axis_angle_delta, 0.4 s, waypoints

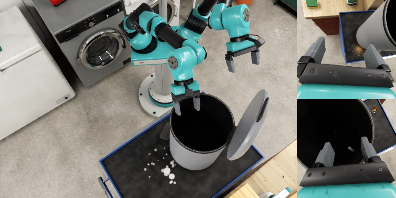R 783 60 380, 68 11 -72, 24 -97 8, 65. L 613 298 400, 66 21 -73, 30 -95 0, 94. Camera 1173 -33 1227, -46 -6 -89, 2 100 -7

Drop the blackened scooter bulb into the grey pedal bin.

right position: -7.2 -5.4 2.5; rotation: -0.56 0.48 0.68 2.9; gripper: 7.9
left position: -0.1 0.0 0.0; gripper: 9.4
